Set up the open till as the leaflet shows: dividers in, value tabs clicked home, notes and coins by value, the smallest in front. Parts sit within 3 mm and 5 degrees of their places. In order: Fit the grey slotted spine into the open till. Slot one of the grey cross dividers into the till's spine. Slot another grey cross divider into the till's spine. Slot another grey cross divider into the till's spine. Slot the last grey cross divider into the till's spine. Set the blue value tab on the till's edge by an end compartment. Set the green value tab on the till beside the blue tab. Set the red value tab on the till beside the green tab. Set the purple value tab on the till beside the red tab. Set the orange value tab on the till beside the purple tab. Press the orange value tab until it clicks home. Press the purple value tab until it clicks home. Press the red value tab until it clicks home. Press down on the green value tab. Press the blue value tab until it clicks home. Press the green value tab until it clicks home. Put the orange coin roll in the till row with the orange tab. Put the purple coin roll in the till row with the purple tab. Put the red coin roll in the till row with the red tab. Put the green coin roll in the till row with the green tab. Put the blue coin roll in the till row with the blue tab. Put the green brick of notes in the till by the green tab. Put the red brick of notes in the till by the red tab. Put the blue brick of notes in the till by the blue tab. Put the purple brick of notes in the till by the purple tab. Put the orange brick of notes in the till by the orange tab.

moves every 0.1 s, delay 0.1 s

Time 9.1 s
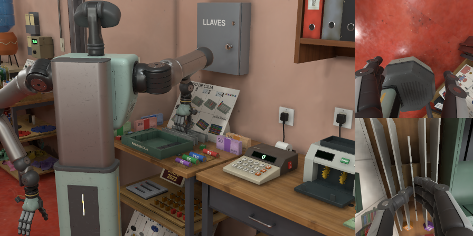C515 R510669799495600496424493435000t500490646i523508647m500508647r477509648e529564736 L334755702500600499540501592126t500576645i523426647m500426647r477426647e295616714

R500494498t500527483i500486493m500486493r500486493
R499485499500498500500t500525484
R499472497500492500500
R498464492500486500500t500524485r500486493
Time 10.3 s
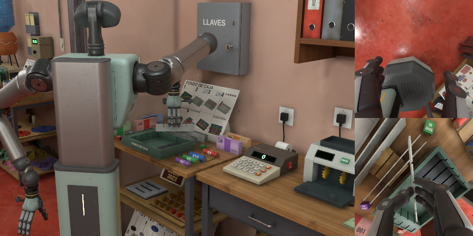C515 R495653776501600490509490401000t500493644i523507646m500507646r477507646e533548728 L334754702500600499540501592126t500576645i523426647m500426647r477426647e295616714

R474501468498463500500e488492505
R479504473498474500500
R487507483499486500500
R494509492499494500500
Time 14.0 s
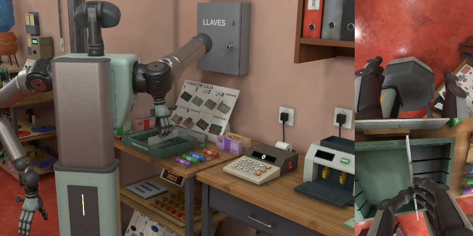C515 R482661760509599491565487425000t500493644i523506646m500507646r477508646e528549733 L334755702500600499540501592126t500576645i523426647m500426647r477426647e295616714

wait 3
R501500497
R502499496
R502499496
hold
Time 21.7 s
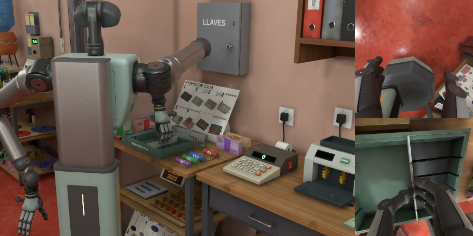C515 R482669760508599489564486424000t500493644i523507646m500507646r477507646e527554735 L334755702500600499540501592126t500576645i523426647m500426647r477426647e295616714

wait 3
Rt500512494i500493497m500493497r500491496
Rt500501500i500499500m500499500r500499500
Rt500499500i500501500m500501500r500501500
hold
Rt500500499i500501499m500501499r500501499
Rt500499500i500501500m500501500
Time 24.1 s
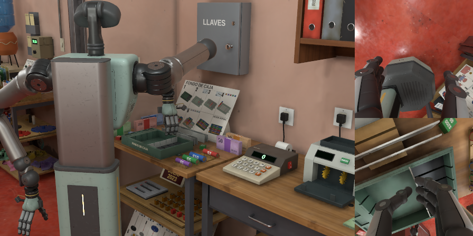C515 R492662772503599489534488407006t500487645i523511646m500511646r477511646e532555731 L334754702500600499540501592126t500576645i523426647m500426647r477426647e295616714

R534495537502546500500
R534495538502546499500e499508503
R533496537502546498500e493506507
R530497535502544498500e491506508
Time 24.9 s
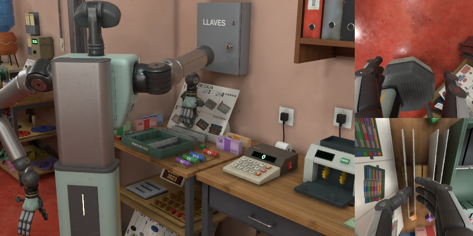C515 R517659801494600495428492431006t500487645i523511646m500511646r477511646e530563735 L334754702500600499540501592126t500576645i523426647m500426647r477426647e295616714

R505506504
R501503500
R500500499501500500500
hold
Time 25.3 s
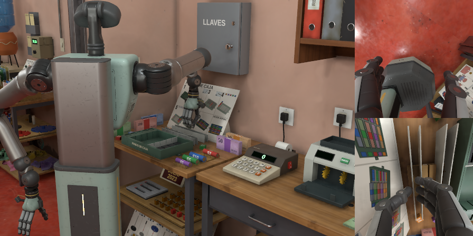C515 R520662805495600495425493434006t500487645i523511646m500511646r477511646e527565737 L334755702500600499540501592126t500576645i523426647m500426647r477426647e295616714

hold
hold
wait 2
R502507496
R502514495501501500500
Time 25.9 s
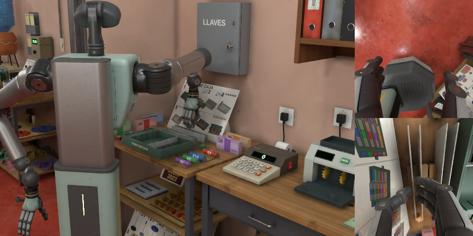C515 R520662805495600496425493434006t500487645i523511646m500511646r477511646e527565737 L334755702500600499540501592126t500576645i523426647m500426647r477426647e295616714

R502516496
R501514498
R500508499
hold
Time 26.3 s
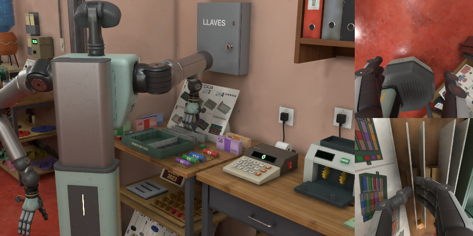C515 R521668804495600497424494435006t500487645i523511646m500511646r477511646e529569736 L334754702500600499540501592126t500576645i523426647m500426647r477426647e295616714

Ri500501501
Rr500501501
Rt500502500i500500501m500500501r500500501
R499501500t500505500i500497501m500497501r500496501
R499501501499499500500i500496500m500496500r500496500
Rt500505500i500495500m500495500r500495500
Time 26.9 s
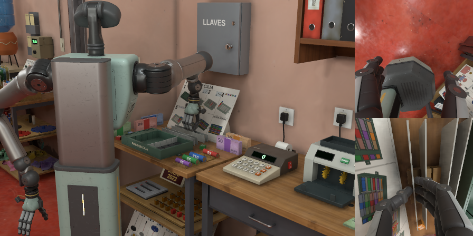C515 R521669804494600497424494435004t500488645i523510646m500510646r477510647e528569737 L334755702500600499540501592126t500576645i523426647m500426647r477426647e295616714

Rt500505498i500497499m500498499r500497499
R501499499t500515492i500492496m500493496r500492496
R501498499t500524485i500487493m500488493r500488493
R501493497501501500500t500526484i500486493m500486494r500486493
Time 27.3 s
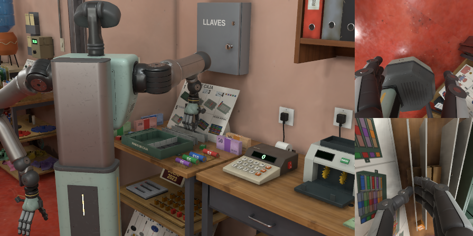C515 R520669805494600496425493434000t500491645i523507647m500508646r477507647e527570738 L334755702500600499540501592126t500576645i523426647m500426647r477426647e295616714

R500484496501500500500i500485493m500486494
R497473494500493500500
R493465492500485500500
R484469485500478500500
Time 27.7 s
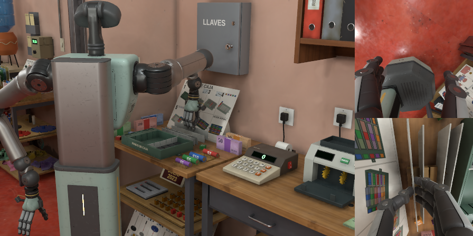C515 R520663803495600496428493431000t500492644i523507646m500507646r477507646e529565736 L334754702500600499540501592126t500576645i523426647m500426647r477426647e295616714

R477477478499470501500
R475486477499461501500e498478496
R477492480499455500500
R477494480498451500500
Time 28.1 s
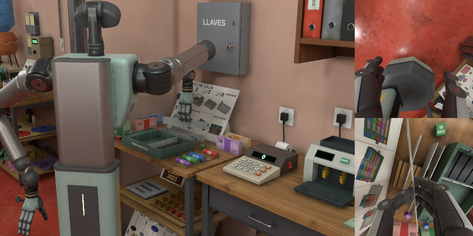C515 R511652796497600494465493407000t500492644i523507646m500507646r477507646e531555732 L334754702500600499540501592126t500576645i523426647m500426647r477426647e295616714

R476496479498450500500
R475497477499451500500
R473497475499450500500
R472498475499450500500e495492500
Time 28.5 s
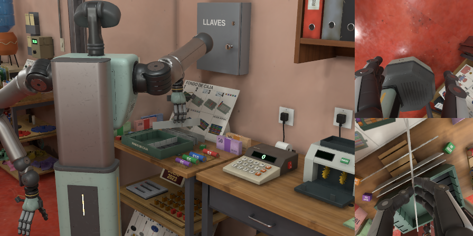C515 R500651787503600492538491408000t500492644i523507646m500507646r477507646e528548732 L334755702500600499540501592126t500576645i523426647m500426647r477426647e295616714

R471499474499451500500e495494501
R471500474499451500500e492490501
R473500475499450500500
R473500476500450500500
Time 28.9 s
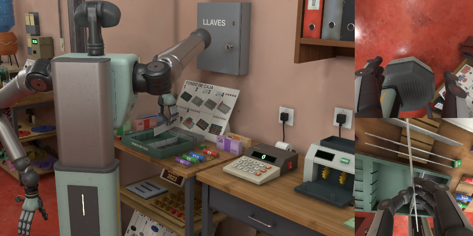C515 R488650777509599496591490460000t500492644i523507646m500507646r477507646e526543732 L334754702500600499540501592126t500576645i523426647m500426647r477426647e295616714

R475500477500451500500
R476501477500452500500
R476503477500455500500e487491502
R475505477500468500500
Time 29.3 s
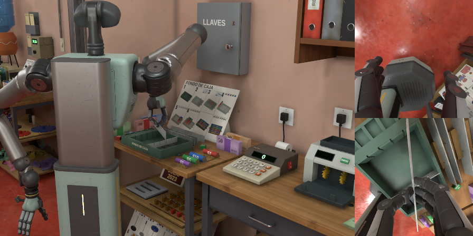C515 R477651768511599503596489525000t500492644i523507646m500507646r477507646e521538732 L334755702500600499540501592126t500576645i523426647m500426647r477426647e295616714

R475508477500481500500
R483511484500490500500
R493511492500495500500
R499506497
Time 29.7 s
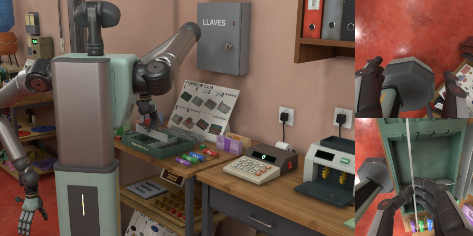C515 R466655758510599508576487564000t500492644i523507646m500507646r477507646e515538735 L333755702500600499540501592126t500576645i523426647m500426647r477426647e295616714

hold
hold
hold
hold
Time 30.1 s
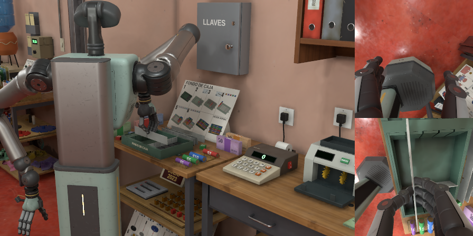C515 R465656758509599508575488565000t500492644i523507646m500507646r477507646e514539736 L334754702500600499540501592126t500576645i523426647m500426647r477426647e295616714

hold
R501500499
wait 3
R500503499501499501500
R500507498
R500507497
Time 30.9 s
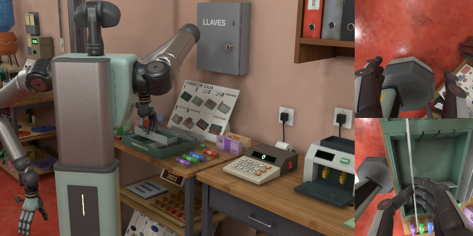C515 R465657758509599509575488565000t500492644i523507646m500507646r477507646e515539736 L334755702500600499540501592126t500576645i523426647m500426647r477426647e295616714

R499505498
R500503500
R503501502
R504500501
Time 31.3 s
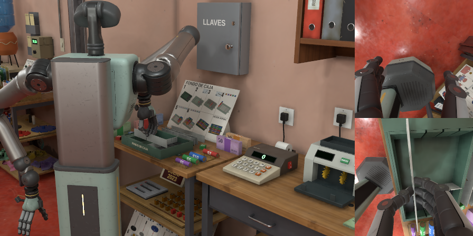C515 R465660758509599509575488565000t500492644i523507646m500507646r477507646e514541737 L334755702500600499540501592126t500576645i523426647m500426647r477426647e295616714

R503501498
R501501496
R498500496
R497500497
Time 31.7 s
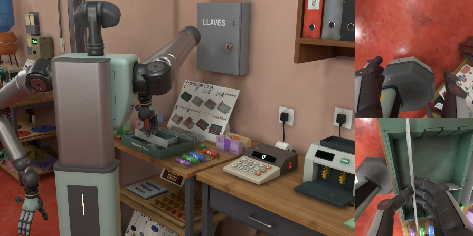C515 R465660758508599509575488565000t500492644i523507646m500507646r477507646e515541737 L334755702500600499540501592126t500576645i523426647m500426647r477426647e295616714

R497500498
R499500499
R501500501
R502501502
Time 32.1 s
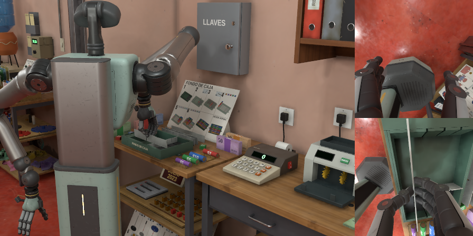C515 R464660757509599509575487565000t500492644i523507646m500507646r477507646e514542737 L334755702500600499540501592126t500576645i523426647m500426647r477426647e295616714

R503501503
R502500501
R501500498
R500500498
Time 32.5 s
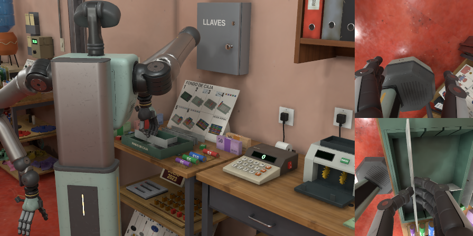C515 R465661758509599509575488565000t500493644i523507646m500507646r477507646e514542737 L334755702500600499540501592126t500576645i523426647m500426647r477426647e295616714

R499500499
hold
Rt500524486i500484492
hold
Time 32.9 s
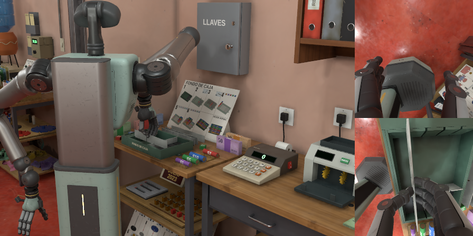C515 R465661758509599509575488565000t500493644i523507646m500507646r477507646e514542737 L334755702500600499540501592126t500576645i523426647m500426647r477426647e295616714

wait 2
R499499497
R498498496
R499498496
hold
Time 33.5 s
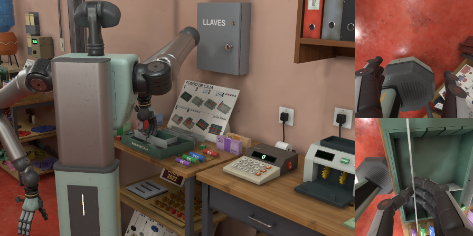C515 R464661757509599509575488565000t500492644i523507646m500507646r477507646e514542738 L334755702500600499540501592126t500576645i523426647m500426647r477426647e295616714

R502500499
R504500500
R505499501
R504499502
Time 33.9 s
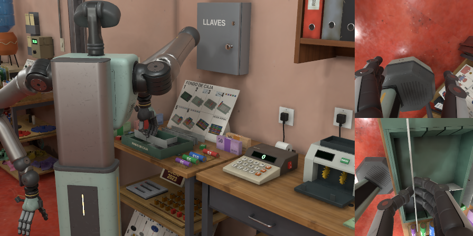C515 R465661757509599509575488565000t500492644i523507646m500507646r477507646e514542737 L334755702500600499540501592126t500576645i523426647m500426647r477426647e295616714

R503500502
hold
R499499499
R498499497
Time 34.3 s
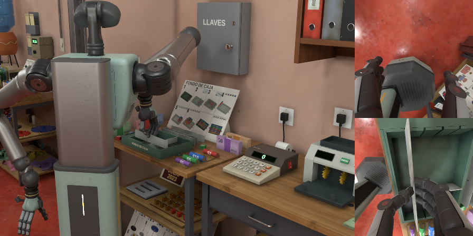C515 R466661758508599509575488565000t500492644i523507646m500507646r477507646e515542737 L334755702500600499540501592126t500576645i523426647m500426647r477426647e295616714

R497500496
R497500496
R500500498
R502500500
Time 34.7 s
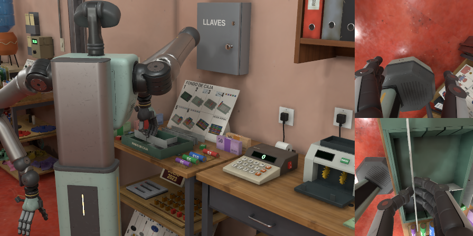C515 R465661757509599509575488565000t500492644i523507646m500507646r477507646e514542738 L334755702500600499540501592126t500576645i523426647m500426647r477426647e295616714

hold
hold
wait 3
R501500499
R501503499
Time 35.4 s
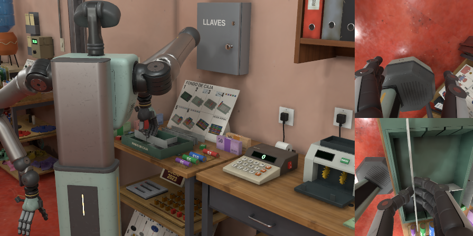C515 R465661758508599509575488565000t500492644i523507646m500507646r477507646e514543737 L334755702500600499540501592126t500576645i523426647m500426647r477426647e295616714

R501505499
R500505499
R500505499e503510503
R500505499e505513503
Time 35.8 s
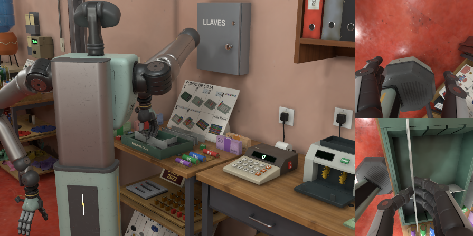C515 R465663758509599509575488565000t500492644i523507646m500507646r477507646e514544738 L334755702500600499540501592126t500576645i523426647m500426647r477426647e295616714

R501505500e504511502
R501505499
R500499499
hold
